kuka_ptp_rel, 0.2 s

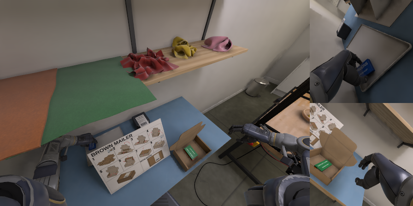R joints 103 51 -72 77 106 -81 -78, 391 -450 1049, 28 26 -93, 69 62 38, 36, tips 14 21 124, 23 72 125, 7 72 125, -10 40 66, -21 39 59. L joints 67 43 -50 34 75 -74 -124, 444 473 820, 20 8 -98, -39 92 0, 26, tips 15 -18 124, 15 -73 126, 6 -44 67, -10 -40 60, -21 -39 54. Torso joints 728. Base. Head 0 45. Camera 114 0 1592, 71 0 -71, 0 -100 0

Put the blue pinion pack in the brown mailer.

R: GRIP(35.7)
L: PTP_REL {A1 2.28, A2 -0.40, A3 -0.45, A4 5.42, A5 -1.48, A6 -2.30, A7 3.58}
L: GRIP(11.2)
L: SET_middle({middle_x 0.0, middle_y 0.0, middle_z -1.8})
L: SET_little({little_x -0.3, little_y -1.0, little_z -1.1})
